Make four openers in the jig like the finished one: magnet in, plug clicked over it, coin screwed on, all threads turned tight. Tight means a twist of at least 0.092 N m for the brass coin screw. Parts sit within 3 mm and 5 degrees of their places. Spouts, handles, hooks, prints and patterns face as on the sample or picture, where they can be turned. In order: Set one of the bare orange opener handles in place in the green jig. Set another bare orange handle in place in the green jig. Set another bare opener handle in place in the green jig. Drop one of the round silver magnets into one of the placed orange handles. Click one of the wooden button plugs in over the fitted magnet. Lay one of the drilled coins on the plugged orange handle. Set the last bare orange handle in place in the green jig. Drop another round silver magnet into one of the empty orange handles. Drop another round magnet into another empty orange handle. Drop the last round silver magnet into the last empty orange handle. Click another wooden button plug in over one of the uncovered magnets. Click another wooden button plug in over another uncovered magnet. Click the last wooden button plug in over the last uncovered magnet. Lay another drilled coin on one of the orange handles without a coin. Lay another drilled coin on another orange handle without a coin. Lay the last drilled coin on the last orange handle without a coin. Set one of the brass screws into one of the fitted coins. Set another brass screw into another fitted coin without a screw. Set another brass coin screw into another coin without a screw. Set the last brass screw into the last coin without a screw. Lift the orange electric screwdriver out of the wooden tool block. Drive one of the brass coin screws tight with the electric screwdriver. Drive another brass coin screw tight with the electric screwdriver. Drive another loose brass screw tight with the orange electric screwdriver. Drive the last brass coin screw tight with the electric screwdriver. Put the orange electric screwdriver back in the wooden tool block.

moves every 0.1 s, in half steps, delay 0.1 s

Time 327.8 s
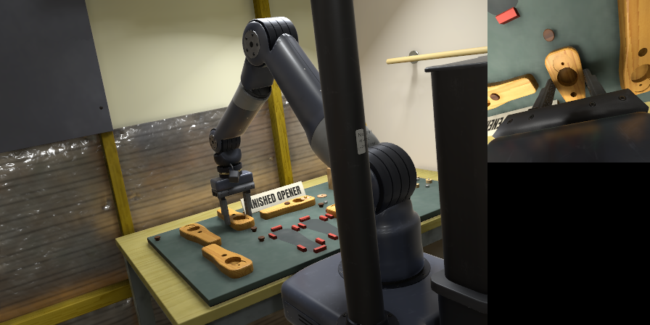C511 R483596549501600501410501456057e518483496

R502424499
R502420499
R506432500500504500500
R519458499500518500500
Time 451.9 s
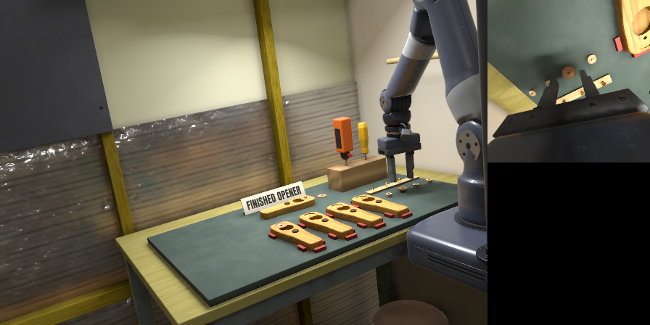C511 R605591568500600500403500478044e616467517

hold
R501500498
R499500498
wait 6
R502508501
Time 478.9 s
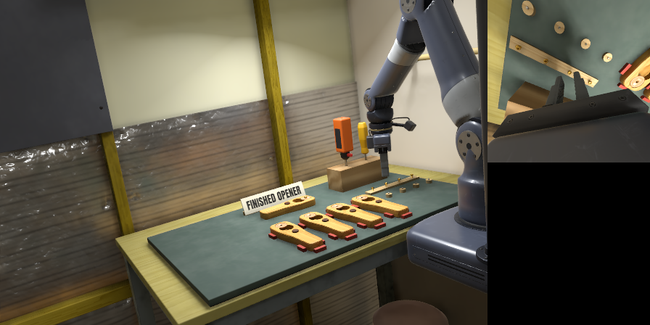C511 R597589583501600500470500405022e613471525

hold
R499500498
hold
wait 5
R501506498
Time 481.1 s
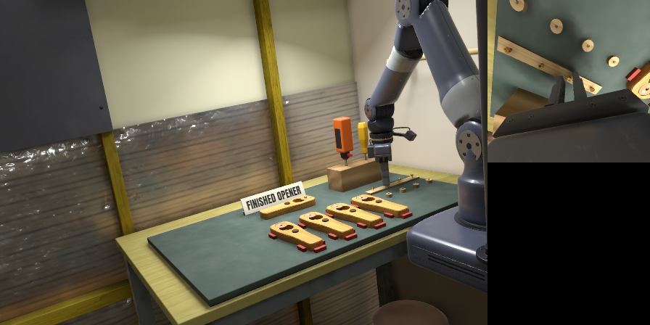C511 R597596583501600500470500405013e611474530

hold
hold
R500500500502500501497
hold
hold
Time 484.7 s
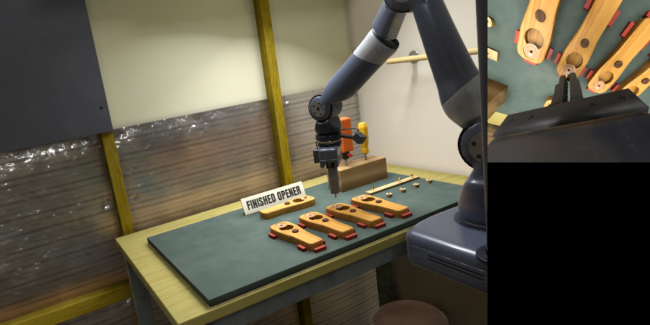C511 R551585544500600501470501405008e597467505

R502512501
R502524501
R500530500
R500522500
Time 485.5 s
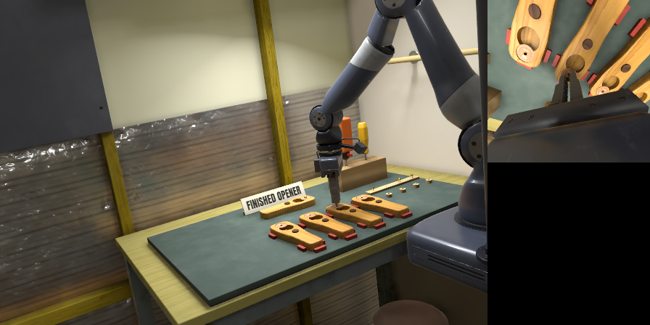C511 R551591544500600501470501405008e593469508

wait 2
R502506499
R502498499
R501496498
hold
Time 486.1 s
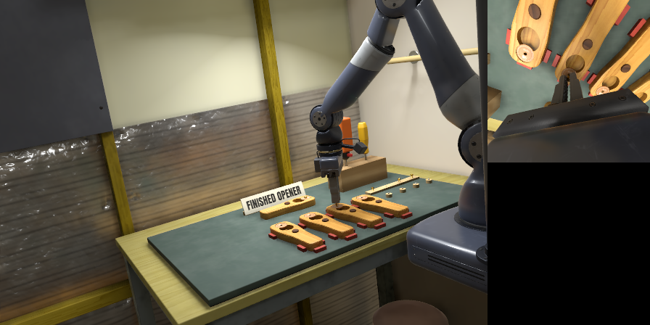C511 R551591544500600501470501405008e594469508

R501502498
R502506499
hold
hold
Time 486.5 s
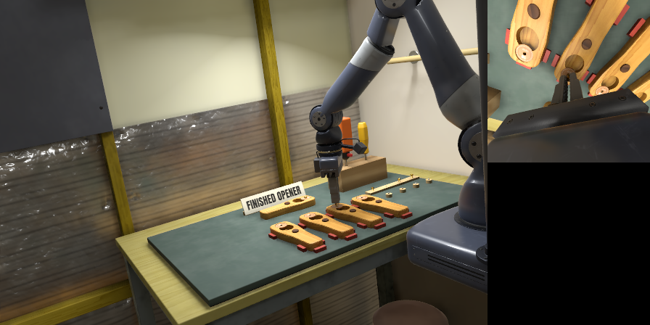C511 R551591544500600501470501405008e593469508

R502500501
R502498501
R501496502
R501498502
R501502502
R502506501
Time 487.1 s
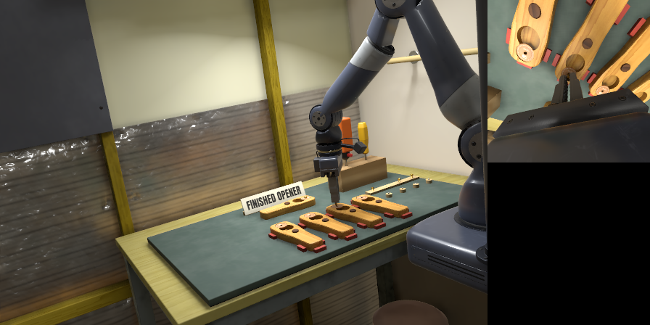C511 R551591544500600501470501405008e593469508

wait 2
R502500499
R502498499
R504496499
R504498499
R504502499
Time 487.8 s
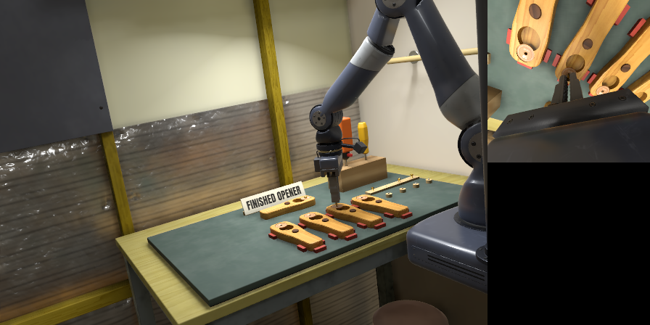C511 R551591544500600501470501405008e594469508

R502506499
hold
hold
hold
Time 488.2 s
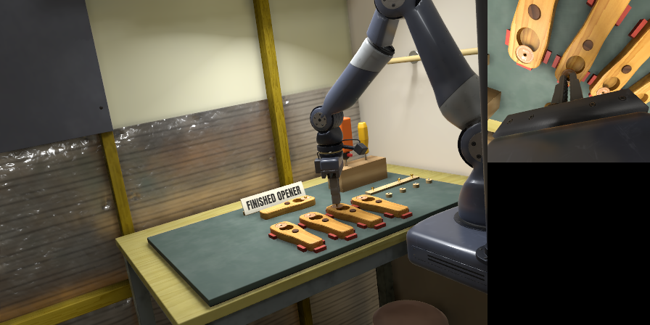C511 R551592544500600501470501405008e593469508

R502504501
R502508501
hold
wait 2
R502500501500500500508
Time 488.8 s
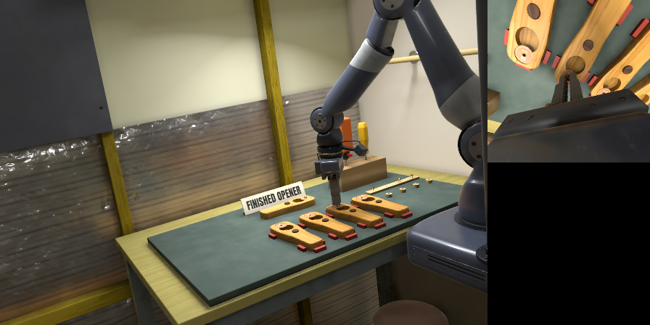C511 R551593544500600501470501405008e593469509

hold
hold
hold
hold
hold
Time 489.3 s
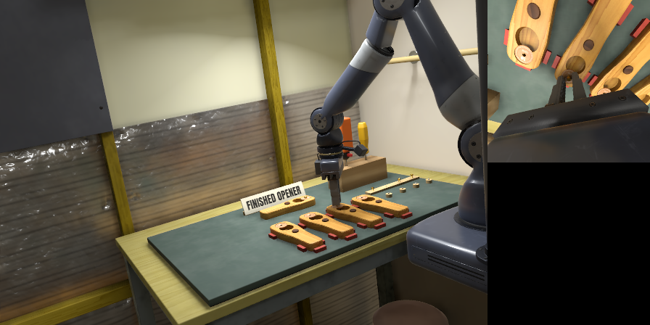C511 R551593544500600501470501405016e593470509

R502488499
R504478501
R511480507
R524490517
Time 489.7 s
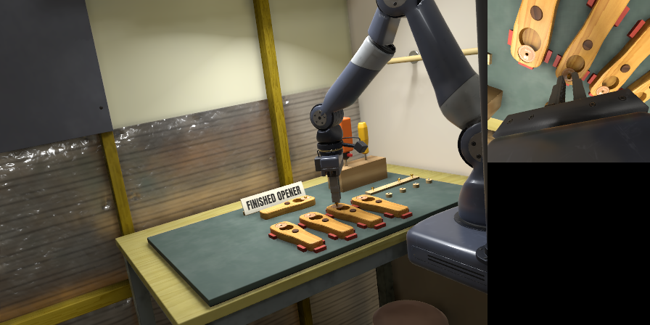C511 R552590544500600501470501405016e594469508

R548496536
R571498552500500500506
R583498562
R584498564
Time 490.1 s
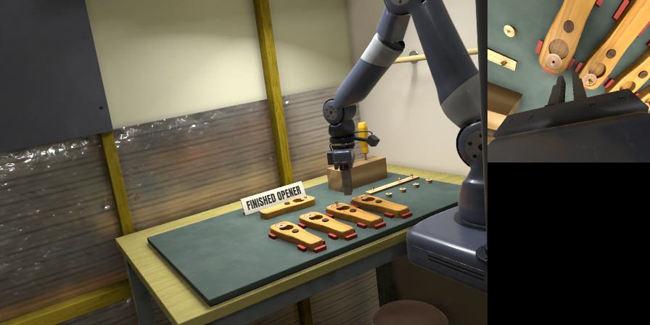C511 R564589553500600501470501405021e599468510

R587500567
R588500565
R586500565
R586498565
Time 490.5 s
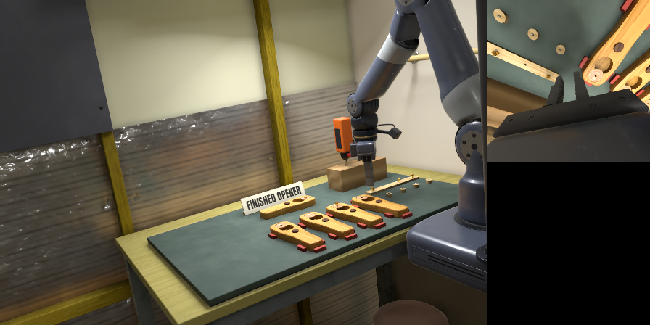C511 R583589567500600500470500405022e607468516

R587498567
R588500565
R587500567
R586500565
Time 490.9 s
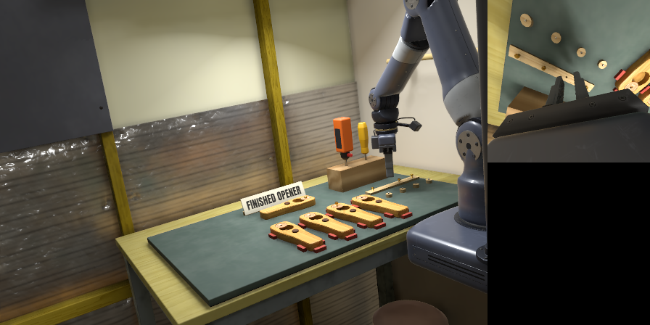C511 R602589581500600500470500405022e614470523

R582500564
R574500555
R550500538
R530498520
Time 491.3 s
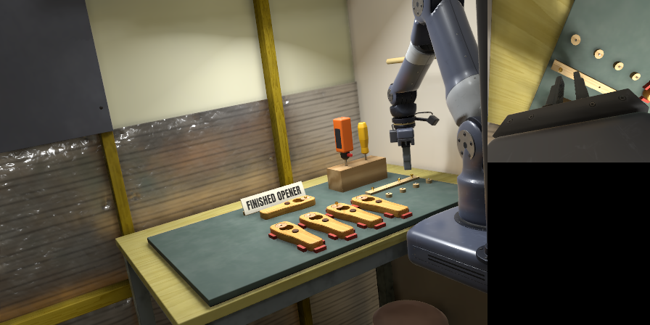C511 R619589593500600500470500405022e621473531

R511500507
R503498503500500500500
R500498500
hold
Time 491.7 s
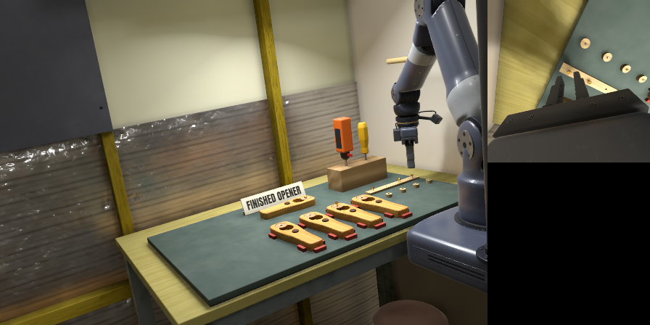C511 R622589595500600500470500405022e623474533

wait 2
R499498498
hold
R499500498
hold
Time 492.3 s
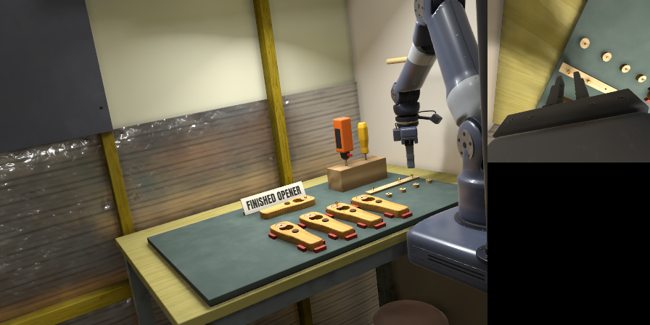C511 R621589595500600500470500405022e623474532

hold
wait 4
R500506500
R501514498
R501524498
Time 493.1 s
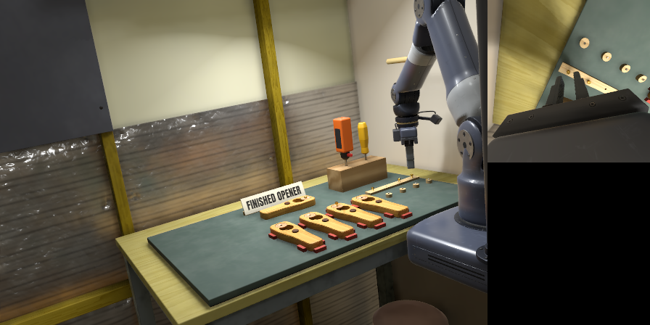C511 R621590595500600500470500405022e623475533

R502528499
R502522501
R500512500
R501506498
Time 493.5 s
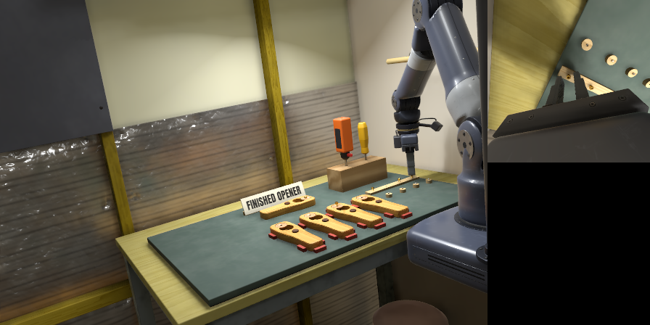C511 R621595595500600500470500405022e623477536

R501504498
hold
hold
hold
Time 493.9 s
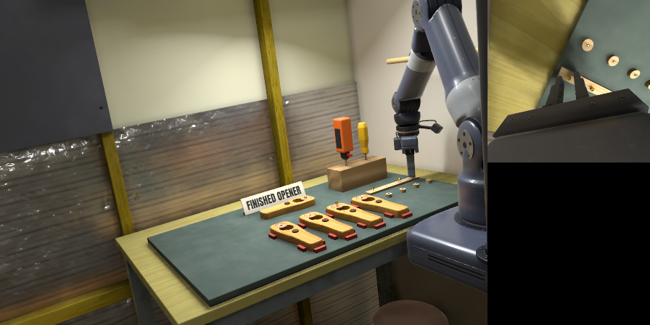C511 R621596595500600500470500405022e623477537

R501498498500500500485
hold
hold
hold
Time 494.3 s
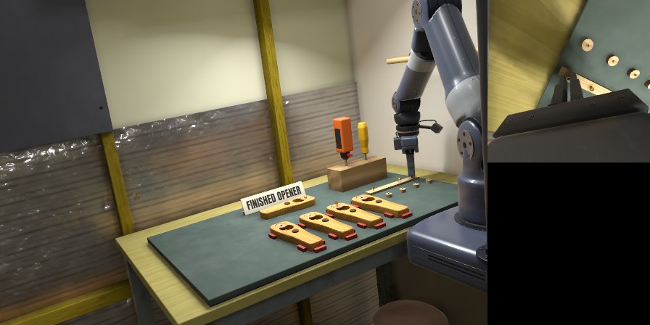C511 R621596595500600500470500405008e623477537

R500500500500500500497
hold
hold
R501500498
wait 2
R501486498
R499470498
R491452489
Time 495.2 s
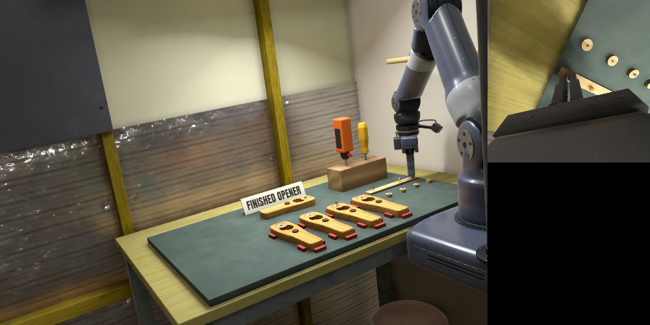C511 R621595595500600500470500405008e623477536

R477442477
R451456458
R429480439
R419494430
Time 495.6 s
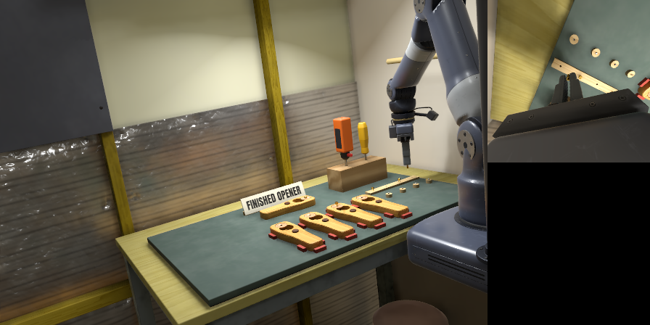C511 R615585590500600500470500405008e621471527

R420498429
R418500428
R418500428
R416500427
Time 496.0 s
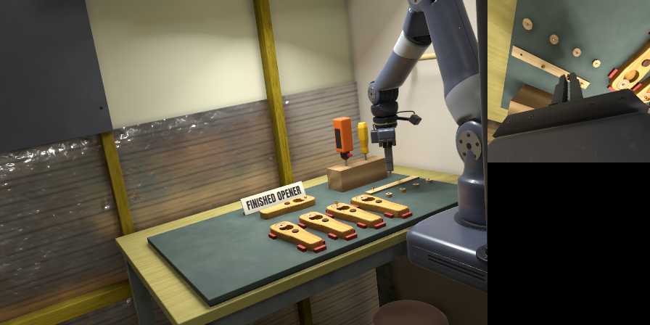C511 R597584575501600500470501405008e614467517

R416500427
R419498430
R430498437
R449500457
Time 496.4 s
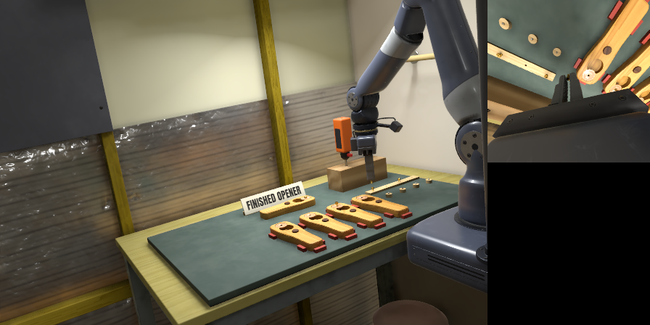C511 R579584560501600501470501405008e608465510

R473500476
R490500491
hold
hold
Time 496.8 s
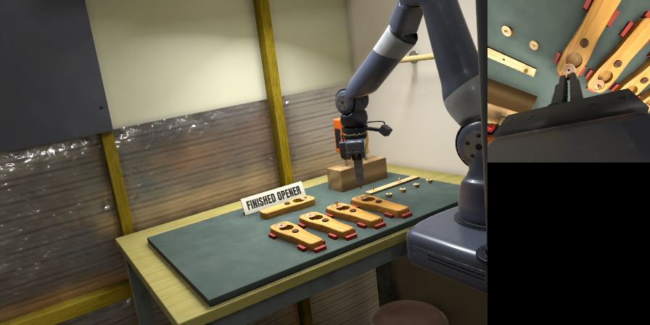C511 R571584554500600501470501405008e606465507

hold
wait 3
R504500501
hold
hold
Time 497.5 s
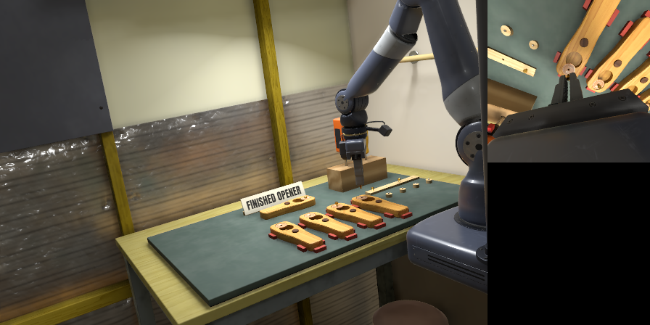C511 R571585554500600500470500405008e606465507

R500498500
hold
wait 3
R502506499
R502514499
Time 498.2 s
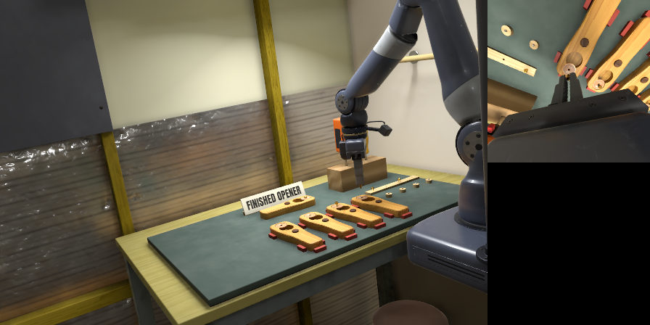C511 R571585554500600500470500405008e606465508

R500524500
R500528500
R500522500
R500512500
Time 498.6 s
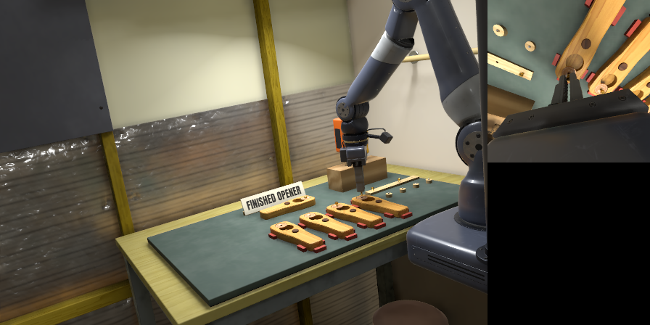C511 R571590554500600500470500404008e604467511

R500510500
R502510501
R502508501
R502504499
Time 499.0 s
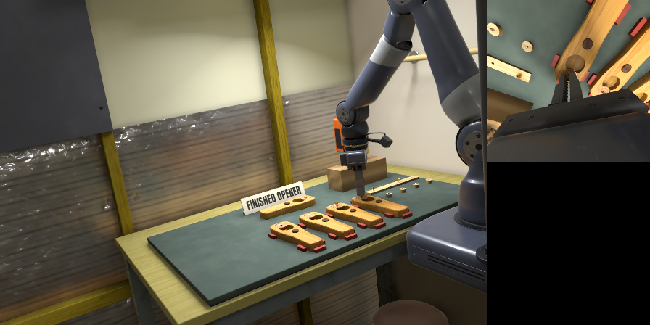C511 R571592554500600500470500404008e602468512

hold
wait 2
R501500498500500500508
hold
R502500501
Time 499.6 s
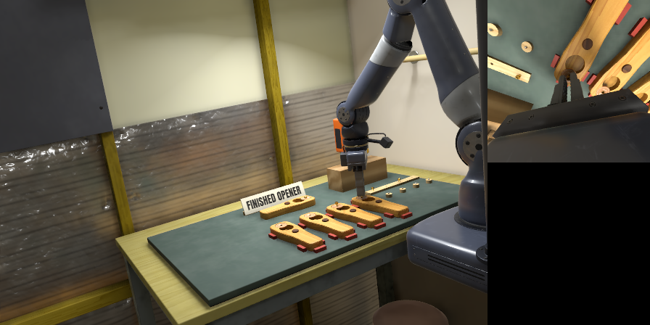C511 R571593554500600500470500405014e602468513

hold
hold
hold
R502486499
R504472501
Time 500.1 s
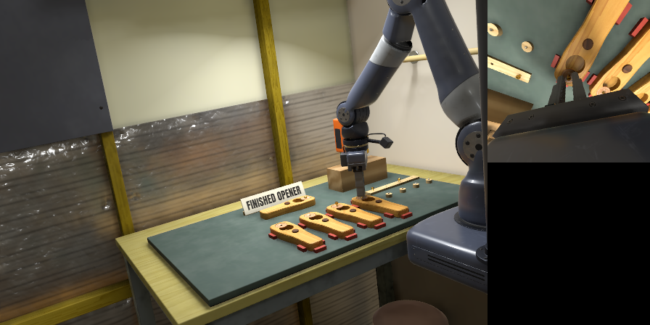C511 R571593554500600500470500404016e602468513

R515470514
R533478530500500500506
R555488550
R573496567
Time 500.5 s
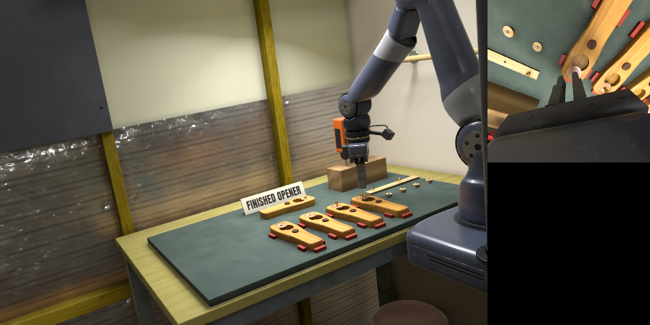C511 R574587557500600500470500404017e606466511

R580500573
R581500576
R581500576
R579500575
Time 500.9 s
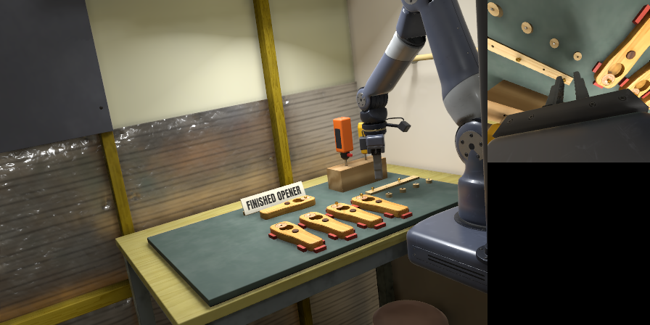C511 R591587572500600500470500405022e611468518

R573500566
R563502557
R540510536
R517516515
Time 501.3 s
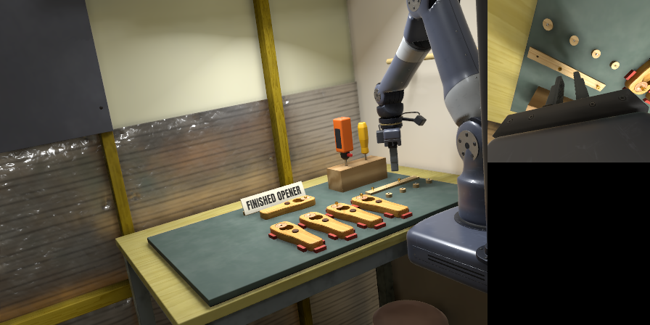C511 R607587587500600500470500405022e617471526

R505510504502500499500
R502502501
hold
hold
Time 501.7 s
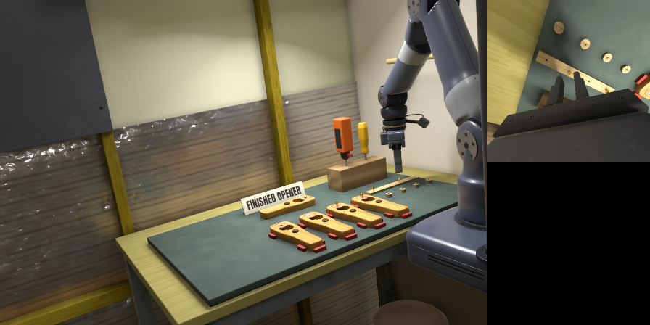C511 R610589589500600500470500405022e618472529

hold
hold
R499498498
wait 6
R500508500
